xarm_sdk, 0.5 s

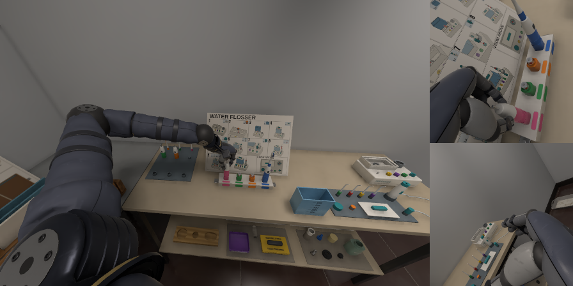R 338 -471 290, 71 67 -21, 69 -72 3, 96, tips 15 -12 123, 21 106 124, 4 106 125, -13 107 122, -28 104 102. L 526 274 109, 0 0 -100, -95 32 0, 9, tips 16 -29 124, 16 -61 126, 7 -45 63, -10 -42 56, -22 -41 51. Base. Head 36 36. Camera 121 51 567, 66 47 -59, 58 -81 0
right.set_servo_cartesian([338.4, -470.6, 289.8, 171.5, -77.6, 52.3])
right.set_gripper_position(850)
right.move_thumb(14.9, -12.0, 123.1)
right.move_index(21.1, 105.6, 124.2)
right.move_middle(3.9, 106.3, 125.3)
right.move_ring(-12.6, 106.7, 121.6)
right.move_little(-28.2, 104.4, 102.2)
left.set_servo_cartesian([526.5, 273.6, 109.5, -179.9, 0.3, -108.6])
left.set_gripper_position(80)
left.move_thumb(15.6, -29.0, 124.5)
left.move_index(15.6, -61.0, 125.6)
left.move_middle(6.6, -44.9, 62.9)
left.move_ring(-9.9, -41.6, 56.5)
left.move_little(-21.6, -41.2, 51.5)
base.move(0.0, 0.0, 0.0)
head.move(35.6, 35.9)

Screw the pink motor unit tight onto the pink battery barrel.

left.set_servo_cartesian([526.6, 273.6, 109.5, -180.0, -0.6, -148.0])
left.set_gripper_position(0)
left.move_thumb(16.4, -46.0, 119.4)
left.move_index(18.6, -43.8, 119.5)
left.move_middle(6.6, -45.0, 62.7)
left.move_ring(-9.9, -41.7, 56.2)
left.move_little(-21.2, -41.2, 51.5)
head.move(35.5, 35.9)
